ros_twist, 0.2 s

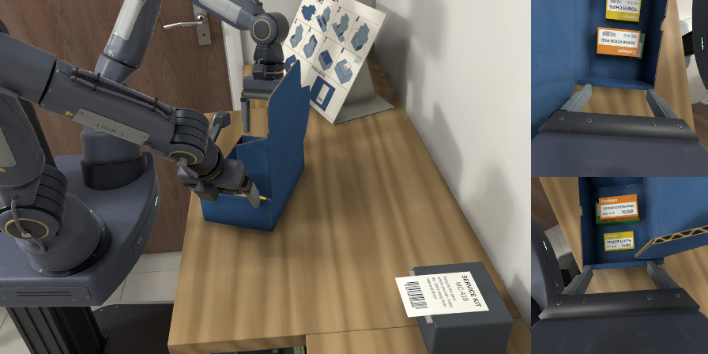R 393 -110 932, 13 47 -87, 96 -27 0, 100. L 458 131 941, -7 -25 -97, -96 28 0, 100. Base. Camera 563 -882 1507, -10 82 -56, 99 6 -8

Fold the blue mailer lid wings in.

right_twist: {linear: {x: 0.003, y: 0.001, z: -0.001}, angular: {x: 0.00, y: 0.00, z: 0.00}}
right_gripper: {position: 0.100}
left_twist: {linear: {x: 0.098, y: 0.052, z: 0.174}, angular: {x: -0.09, y: -0.54, z: 0.12}}
left_gripper: {position: 0.060}
cmd_vel: {linear: {x: 0.000, y: 0.000}, angular: {z: 0.00}}
